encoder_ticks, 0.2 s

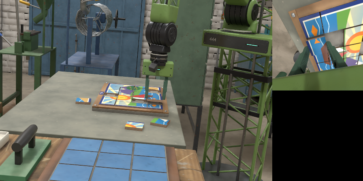R joints -3 55 119 -2 6 -34, 743 34 29, 0 0 -100, 63 -78 0, 54. Torso joints 816. Base. Camera 1869 879 391, -75 -62 -24, -65 75 8
2015,2672,3406,2023,2113,1661,54,816,0,0,2048

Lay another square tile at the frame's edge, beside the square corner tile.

2016,2672,3408,2080,2111,1607,43,816,0,0,2048
